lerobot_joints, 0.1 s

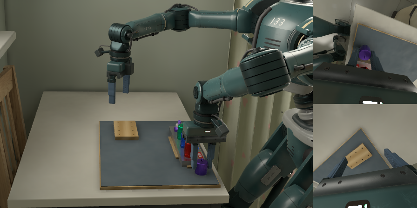R joints 85 36 -91 80 -93 86 -110, 538 -196 118, 0 0 -100, -43 -90 0, 110. L joints 94 44 -122 126 -106 65 -1, 327 164 40, 0 0 -100, 100 8 0, 33. Torso joints 357. Base. Camera 625 1305 622, -13 -93 -33, -99 12 5
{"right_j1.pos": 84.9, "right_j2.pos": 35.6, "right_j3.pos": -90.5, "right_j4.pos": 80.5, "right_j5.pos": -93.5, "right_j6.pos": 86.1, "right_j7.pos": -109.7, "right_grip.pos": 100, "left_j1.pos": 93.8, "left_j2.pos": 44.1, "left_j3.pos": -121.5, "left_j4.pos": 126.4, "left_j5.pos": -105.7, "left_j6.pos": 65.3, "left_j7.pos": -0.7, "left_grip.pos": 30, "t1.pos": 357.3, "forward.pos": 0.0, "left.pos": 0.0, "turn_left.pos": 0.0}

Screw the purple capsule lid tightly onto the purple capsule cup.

{"right_j1.pos": 85.1, "right_j2.pos": 35.7, "right_j3.pos": -90.5, "right_j4.pos": 80.5, "right_j5.pos": -93.4, "right_j6.pos": 86.2, "right_j7.pos": -109.7, "right_grip.pos": 100, "left_j1.pos": 98.1, "left_j2.pos": 44.7, "left_j3.pos": -121.0, "left_j4.pos": 128.3, "left_j5.pos": -101.5, "left_j6.pos": 66.6, "left_j7.pos": -1.3, "left_grip.pos": 14, "t1.pos": 356.1, "forward.pos": 0.0, "left.pos": 0.0, "turn_left.pos": 0.0}
